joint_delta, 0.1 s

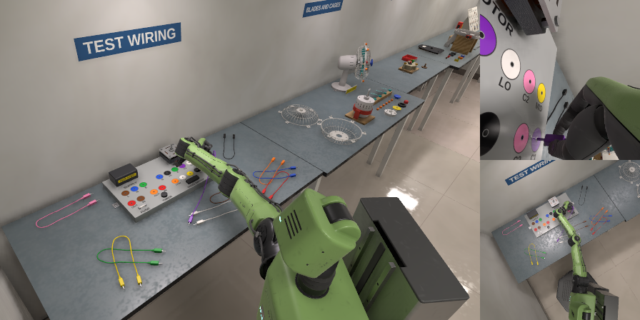R joints 25 71 38 -80 24, 197 -847 64, -73 -13 -68, 13 -99 6, 1, tips 15 35 124, 16 57 125, 6 45 63, -10 43 56. Torso joints 499. Base. Camera 290 337 957, -15 -78 -61, -99 12 9

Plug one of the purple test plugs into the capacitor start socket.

R497498499503504499t501513496i503487495m500499501r500500500
